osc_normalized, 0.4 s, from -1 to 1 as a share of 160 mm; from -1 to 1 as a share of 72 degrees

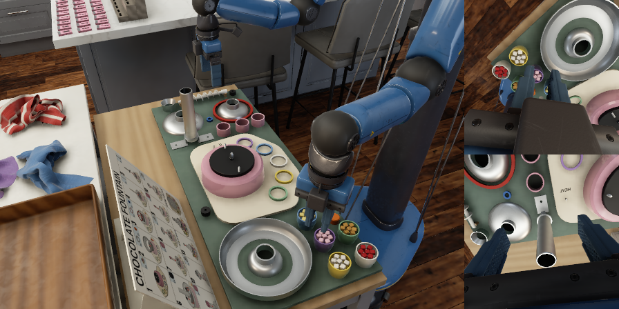R 541 -220 261, 0 0 -100, 0 100 0, 94. L 523 401 233, 0 -1 -100, 64 -77 1, 22. Base. Camera 845 814 835, -25 -72 -64, -93 36 -3

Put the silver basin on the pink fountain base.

[-0.003, 0.000, -0.155, 0.000, 0.000, 0.000, -1.00, 0.001, 0.001, -0.157, 0.000, 0.000, 0.000, 0.53, 0.000, 0.000, 0.000]
